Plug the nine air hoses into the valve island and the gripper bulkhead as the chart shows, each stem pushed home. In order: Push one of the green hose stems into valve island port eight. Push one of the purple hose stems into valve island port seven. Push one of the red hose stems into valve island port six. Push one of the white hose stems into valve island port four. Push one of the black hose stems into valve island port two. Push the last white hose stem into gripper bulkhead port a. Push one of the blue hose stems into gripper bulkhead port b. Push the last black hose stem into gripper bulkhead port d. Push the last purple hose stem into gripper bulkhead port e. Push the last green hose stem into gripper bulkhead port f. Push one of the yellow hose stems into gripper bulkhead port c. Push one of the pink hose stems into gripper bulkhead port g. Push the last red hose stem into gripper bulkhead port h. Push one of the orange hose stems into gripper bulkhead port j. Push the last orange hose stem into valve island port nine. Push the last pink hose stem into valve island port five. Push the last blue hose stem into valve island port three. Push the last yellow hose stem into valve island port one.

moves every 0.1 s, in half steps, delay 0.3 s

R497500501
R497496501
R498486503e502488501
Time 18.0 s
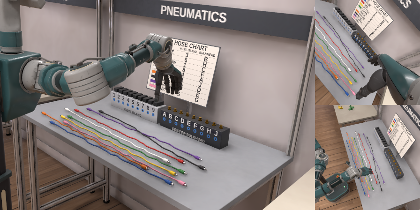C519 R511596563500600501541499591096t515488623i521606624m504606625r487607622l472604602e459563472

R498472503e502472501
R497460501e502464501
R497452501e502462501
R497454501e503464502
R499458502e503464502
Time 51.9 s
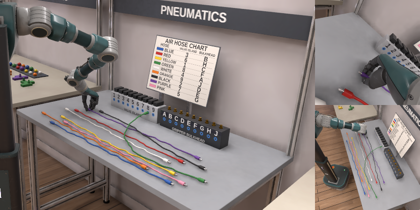C519 R411674729499600501567500574009t515531625i524555625m507554625r490540564l479539558e445578664

R520448477500514500500t501518494r500500497l500500498
R531444469501520498500
R537450466501524498500r500501497l500501498
R542462462501530498500
R545478456501538498500
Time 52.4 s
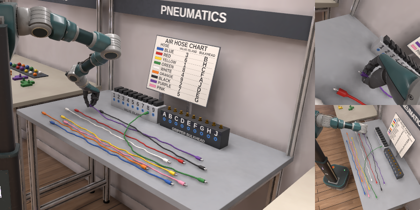C519 R414666727500600501570499571008t515531625i523555625m507554626r490540560l479540554e449573661

R548492456500546496500i499492497m498490495r500501499l500501499e509486491
R548500456500548496500
R549500457502548497500
R550502455499548497500r499501499l500500499
R549502454499546497500
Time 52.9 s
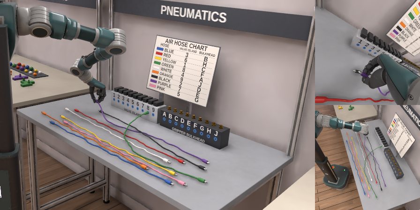C519 R426657717502600502589497545008t515531625i523555625m507554626r490541557l478541552e455566656

R549500454500546496500
R550500455500546496500
R549500457499546497500
R550502455499546497500
R550502455499546497500
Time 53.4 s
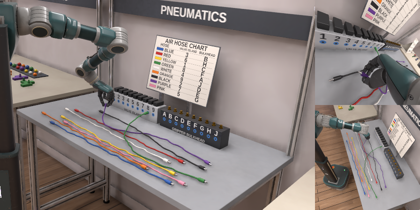C519 R440658705505600501600495502008t515531625i524555625m506554625r489542556l478542551e457564653

R549500454499548497500
R548500456499548497500
R547500457498544499500
R542500462498538499500
R534500468499530497500
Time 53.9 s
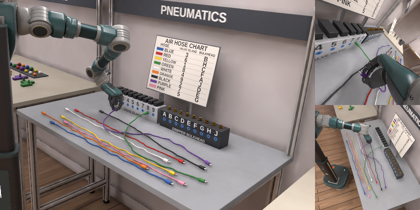C519 R454659693507600498591493459008t515531625i524555625m506554625r489542556l478542551e460561649

R517500482498518499500t500518494m500489494r500501500
R504498493500506500500
R498498499
hold
hold
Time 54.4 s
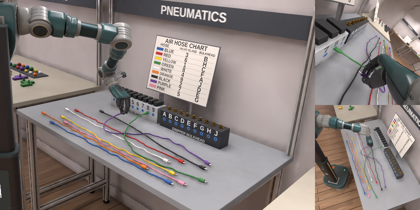C519 R465660685507600494573491432008t515531625i524555625m506554625r489543556l478542551e461559647

hold
R510502510
R522506526
R531510538500502500500
R539512545
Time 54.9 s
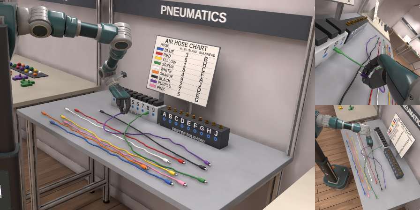C519 R465660685507600495573491432008t515531625i524554625m508554625r490543556l478542551e461559647

R540512547503502499500i498494497
R539510545503502499500e478524531
R534508537
R526504531503502499500
R515502515
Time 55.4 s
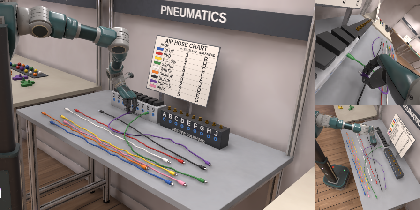C519 R474663696506600495572492431008t515531625i524554625m508554625r490543556l478542551e458565651

hold
Ri499494498m497488493
hold
hold
Ri499493498m501490495
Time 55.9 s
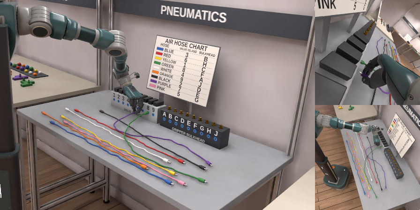C519 R480665703506600495571492430008t515531625i523555625m508554625r490543556l478542551e454568656

hold
hold
Rt499516495i499495498
R499498497500498500500t498513496i499496498m499491495
R499498497499492502500
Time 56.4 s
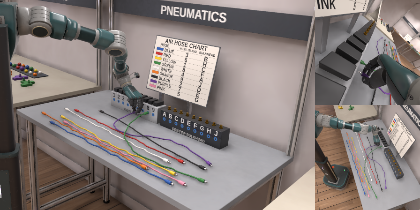C519 R480664703506600496571492430008t515531625i524555625m506553625r490543556l478542551e454568656

R500498496497486501500i499496499m499492496
R501498494497484501500
R501500494499484502500
hold
hold
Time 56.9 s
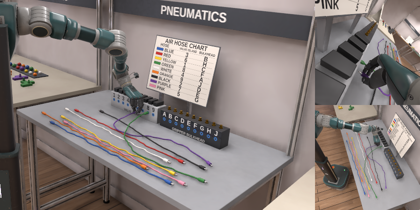C519 R480664703506600495575492434009t515530625i524555625m506553625r490543556l478542551e455568655

hold
R504498505501504498500
R510498510504508497500
R511500513504506497500
R509500509
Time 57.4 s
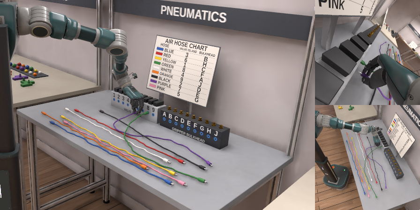C519 R480665702506600495580492440009t515530625i524555626m506553625r490543556l478542551e456567654

R508498507
R506496506
hold
hold
hold
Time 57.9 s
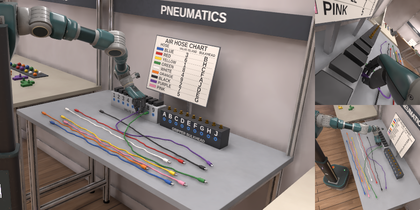C519 R484665705507600496577492437009t515530625i524555626m506553625r490543556l478542551e454569656

R499498497
R501498503504506497500t499519494i499494497m500489494
R507498513506514494500t499520494
R507498516506516494500t500521493i499493497m499488493
Rt503524492m497487493
Rt506526491i498492497m497486492
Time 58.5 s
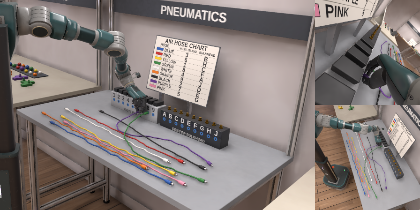C519 R484665706508600497576492435008t514530625i524554625m506553625r490543556l478542551e453570657

Rt506527490
Rt507527490
R502500501499498502500t503514496i499496498m500493496
R502500497497496505500t499500500i500499500m498499500
R498502492495494504500t500499500i500501500m498501500
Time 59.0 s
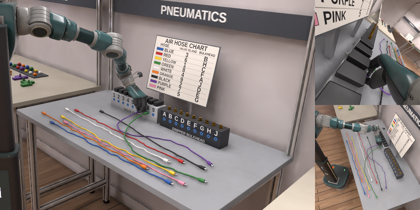C519 R485665708510600498571492430007t511531624i524553625m505552624r490543556l478542551e451572659

R488504489495496504500t500498500i500502500m498501500
R484506489t499499500i500503500m499502500
Rt499498500i500502500m499503500
R494498494t499497500i500502500m500503500
Rt500499500m500502500
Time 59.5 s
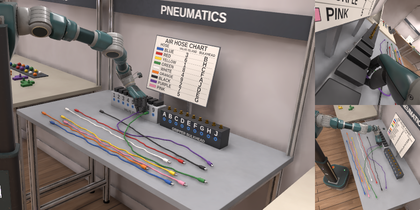C519 R484665707507600496573492432011t511529625i524556625m504554624r490543556l478542551e452571659

hold
Rt502502500i500503500m501503501r500499502l500499501
Rt503503500m502504501r500498506l501498505
Rt503503499i500503500m502504500r500499504l501499504
Rt503506499i500498500m502499500r500498508l501499507
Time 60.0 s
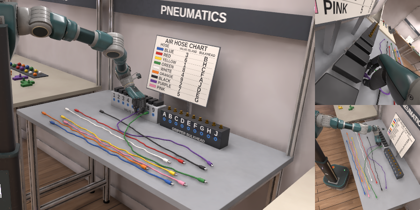C519 R483666707506600495573492432017t510527625i524559625m503557624r490543556l478542551e452571658

Rt502507500i500496500m501496500
Rt502501500
Ri500496500m500495500
Ri499500500m500495500
Rm500495500
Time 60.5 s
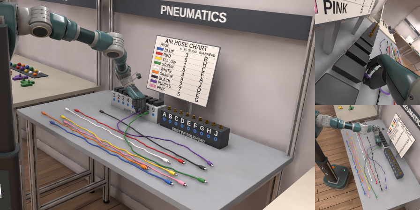C519 R483666707506600495573492432013t514532624i524560625m506559625r490540565l479539558e452571658

Rt501506499i499497499m500498499
Rt502520494i499491497m500494496r500501498l500500498
Rt503529489i498486495m499489493r500500497
Rt503529488i498487495m499487493l501500497
Ri497486494r500500497
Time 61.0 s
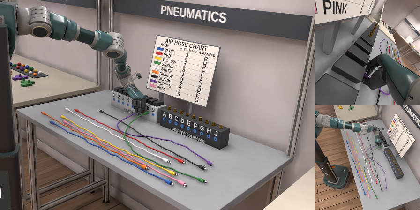C519 R483666706506600495573492432011t515530625i523558625m506554626r490540566l479539559e452571658

R498496499t504528488r500500497l501501498
R499496502500502500500r500500497l501501498
R502496508500506500500i497485494m499486493r500500497l500500498
R505496516501508498500t504532486i497483494m498484492l500500498
R507494524503508499500t505536483i497481492m497482490r500501497l500500498
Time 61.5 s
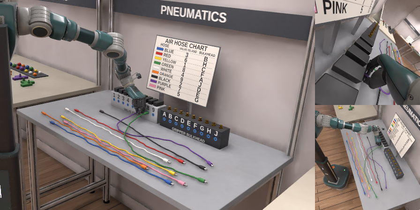C519 R483666706506600495573492432007t515533624i524556625m506554625r490540562l479540556e452571658

R510494531503508499500t506540480i496479491m495480489l500501498
R509496528m495479488r500501498
Rr500501498l500501499
Rt508539480i496477489m498477487l500501499
hold
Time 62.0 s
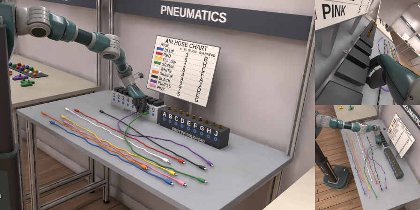C519 R484665708506600494568491427006t513534624i528555626m507555626r490541558l479540552e447575662

Rr500502499
R502498508504492500500
R504500497504484500500
R500500496502486501500
R497500494500492500500
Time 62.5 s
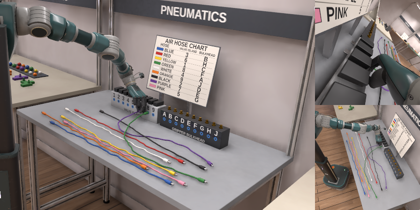C519 R484665709506600493567491427006t511536624i525557626m506556627r490542556l478542551e447575663

R493500496
hold
hold
R498498499t506537482i494479491m498479488r499500501
R500498500t504520492i496492496m499493494r500498503l501499503
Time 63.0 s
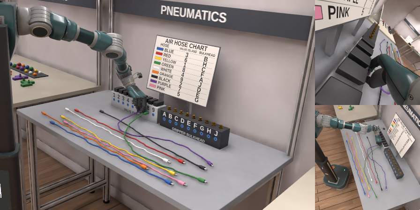C519 R484666708507600495573492432006t513535624i526557626m507555626r490543556l478542551e451572659

Rt502495499i500510499m500511498r500499505l501497505
R497496494t502484500i502516499m500517499r500498505l501498507
R492484489t502482501i502516499m500518500
R486468483t500487501i501510500m500511501r500500502l500500503
R476456473500496500500t500497500i501503500m500503500r500500502l500500502
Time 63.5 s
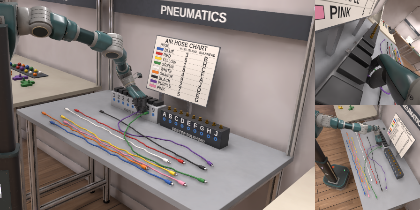C519 R484666708506600495573492432009t514535623i522560626m506558625r490542559l479540554e451572659

R464450462500490500500r500500502
R450450454501482503500i500499500r500500502
R436456451501474503500r500500502
R422470468499464502500
R412486494499456502500
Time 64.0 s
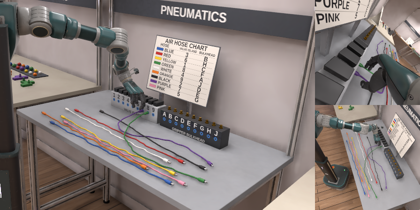C519 R479657703507600496576492435041t515519624i524575625m506575625r490541564l479539559e458564653

R405500518500452504500r500499501
R401508530500452504500
R398510535501452503500
R398508535501450503500e480528532
R399508533501450503500
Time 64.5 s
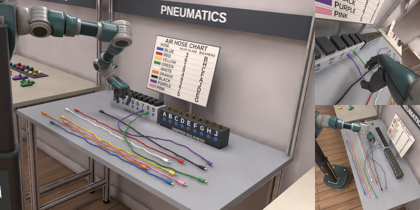C519 R459651698506600499594494466040t515519624i524574625m506574625r490541566l479539560e462557647

R398508535501452503500
R399510533499452502500
R401508534499450502500
R401508534500450504500
R401510534500452504500
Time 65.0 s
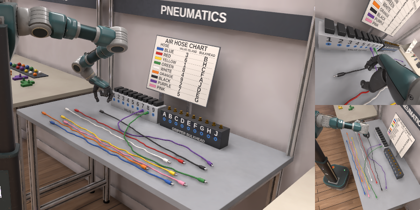C519 R434653707504600501600496507040t515519624i524574625m506574625r490540566l479539560e456565655

R405514532499450502500e469522531
R415518528499448502500e474514527
R441530520501462503500
R466544508501478503500
R485546503501488503500
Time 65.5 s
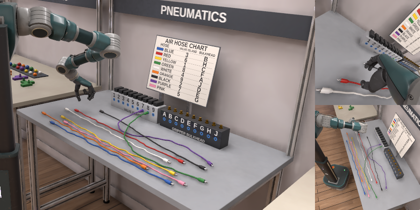C519 R404656718501600501583498555040t515519624i524574625m506574625r490540566l479539560e447574664

R497540498500490500500
R499524497500494500500
hold
hold
hold
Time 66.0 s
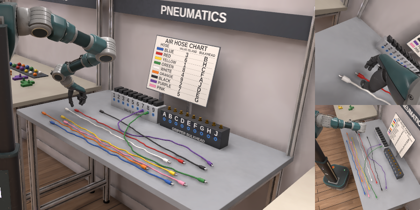C519 R395667721500600501569499573040t515519624i524574625m506574625r490540566l479539560e442579667

R499508497500498500500t500504500i500496500m500495500
R501518498501498503500
R501524498t500504500i500496500m500495500
R498522499t500503500i500496500m500495500
R497518498t500503500i500496500m500495500
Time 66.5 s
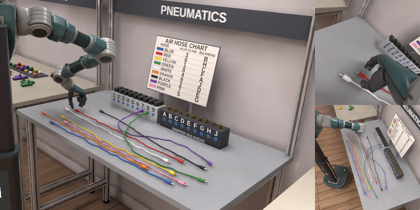C519 R395669721500600501567500574036t515521624i524572625m506572625r490540566l479539560e442580666

R497514496t500503500i500496500m500495500
R500508496t500504500i500496500m500495500
Ri500496500m500495500
R501504498t500504500i500496500m500495500
Rt499504500i500496500m500495500
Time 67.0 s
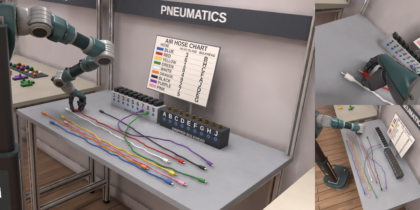C519 R395674722498600501567500574024t515526624i524566625m506564625r490540566l479539560e440582666

Rt500505500i500496500m500495500
Rt500506500i500496500m500495500
Rt500507500i500496500m500495500
Rt500508499i500495500m500495500
Rt500504499i500495500m500500499
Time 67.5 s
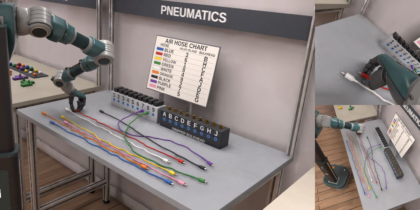C519 R395674721498600501567501574016t515527625i524559625m506556625r490540566l479539560e440582666

Ri500495500m500501499
Rt500509498i500499499m500497499
Rt501516496i499497498m500493498r500501498l500500498
Rt502522494i498495497m499491496r500500497l501500497
Rt502522493i498493497r500500497
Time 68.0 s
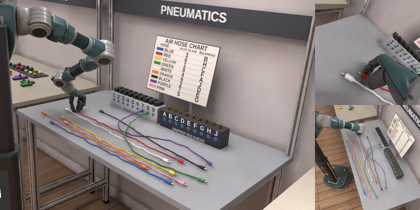C519 R395674722498600501567501574012t515527625i524554626m506555625r490540566l479539560e440582666

Rt502521494m499491496r500500497l501501497
Rr500500497
Rr500500497l500500498
R500502496r500500497l500500498
R500496496
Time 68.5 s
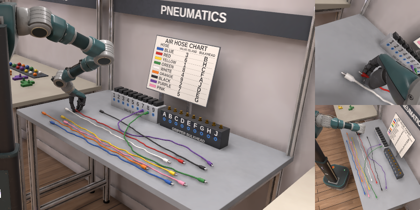C519 R395674722498600501567500574009t515530625i524554625m506553626r490540562l479540556e440582666

R502484497t501520494m499490495r500501497l500501498
R508468493501502498500e514478499
R516454488501506498500
R526446482500514500500t501519494r499501499l500501498
R538444478500522500500
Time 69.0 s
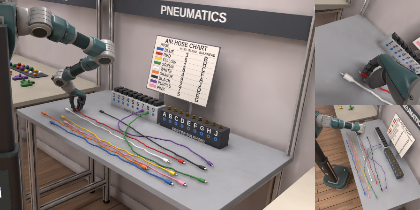C519 R396672722499600501568500574008t515531625i524555625m507554626r490541558l479541553e441582666

R549452474501528498500
R552466472500536496500m499489494r500501499
R557484468500542496500
R559496469499548497500
R561500468499550497500
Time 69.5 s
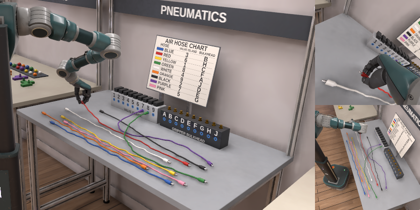C519 R406659716500600502580499560009t515531625i524555625m507554626r490542557l478542551e448573662

R561502468500550496500
R561502465502548497500e510488490
R560502467502548497500e512482491
R561500468499550497500
R561502468497550496500
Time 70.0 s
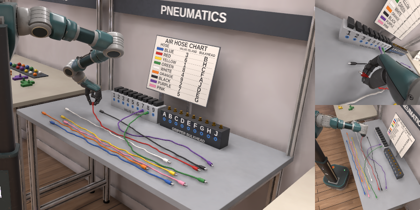C519 R423658708503600501598497518008t515531625i524555625m507553626r490542556l478542551e452571658

R561502468497548496500
R560502467499548497500
R561500468499550497500
R561502468499550497500
R560502474499550497500
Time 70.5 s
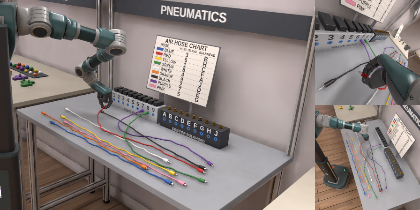C519 R440659700506600499596494473008t515531625i524555625m507553626r490542556l478542551e455567655

R559504485497548496500
R558508507498530499500
R554510530500512500500
R554510546
R551512556503502499500m498488493r500501500
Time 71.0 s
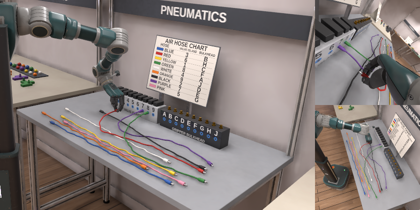C519 R457661694506600494574492433008t515531625i524555625m507553626r490542556l478542551e457565652

R544512552
R535510540
R519504520501500498500
hold
hold
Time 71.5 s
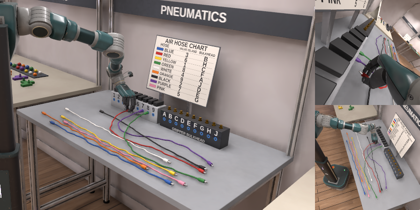C519 R471665708505600495571493430008t515531625i524555625m505553625r490543556l478542551e452571658

hold
R499498497500492500500
R502498497499484502500
R503498495499482502500
R503498495499484502500t500519494i499493498
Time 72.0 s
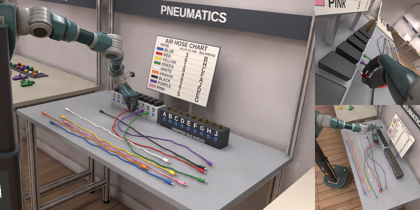C519 R473665709506600495572492431008t515531625i524555625m505553625r490543556l478542551e450573660

R500498496499490502500
hold
hold
hold
hold
